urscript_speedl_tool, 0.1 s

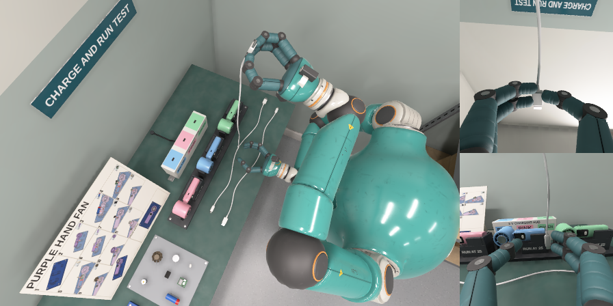R 62 910 334, -90 -1 43, 43 0 90, 46, tips 0 -32 146, 12 31 147, -12 31 147. L 39 376 350, -86 -30 42, -44 1 -90, 8, tips 0 16 129, 12 -7 130, -12 -11 131. Base. Camera 1012, 1 94 35, 100 -1 0

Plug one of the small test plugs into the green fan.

speedl(in_tool([0.000, 0.000, 0.000, 0.00, 0.00, 0.00]), a=5) # right
rq_move(163) # right
set_thumb([0.000, 0.000, 0.000]) # right
set_index([0.000, 0.000, 0.000]) # right
set_middle([0.000, 0.000, 0.000]) # right
speedl(in_tool([0.000, 0.000, 0.000, 0.00, 0.00, 0.00]), a=5) # left
rq_move(255) # left
set_thumb([0.000, 0.000, 0.000]) # left
set_index([0.000, 0.000, 0.000]) # left
set_middle([0.000, 0.000, 0.000]) # left
set_base([0.000, 0.000, 0.00])
